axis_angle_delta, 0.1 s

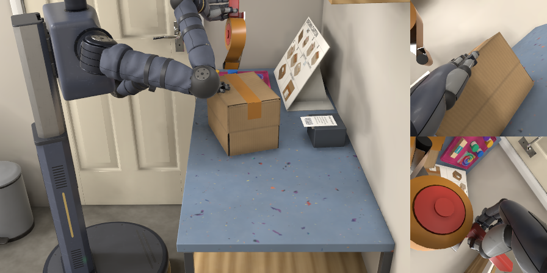R 552 -117 441, 99 -10 -3, 7 84 -54, 16, tips 18 31 124, 22 63 126, 5 60 125, -12 57 121, -27 57 109. L 427 -164 127, 42 -36 -83, -63 55 -56, 29, tips 55 -104 74, 27 -143 97, 4 -153 102, -17 -145 97, -40 -123 85. Base. Camera -130 -1658 889, 30 82 -49, 93 -36 -4

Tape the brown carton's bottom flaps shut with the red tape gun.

right position: 0.1 -0.1 0.0; rotation: -0.85 0.34 -0.40 0.4; gripper: 0.0; thumb: -1.0 2.2 -1.0; index: -0.1 -1.8 -0.7; middle: 0.0 -0.7 -0.2; ring: 0.0 -0.3 -0.1; little: 0.0 0.0 0.0
left position: 0.1 0.1 -1.0; rotation: 0.46 0.88 0.11 2.3; gripper: 2.7; thumb: 0.0 0.0 0.0; index: -0.2 0.5 0.6; middle: 0.0 0.1 0.0; ring: 0.0 0.1 0.2; little: 0.0 0.7 0.6
base: 0.0 0.0 0.0
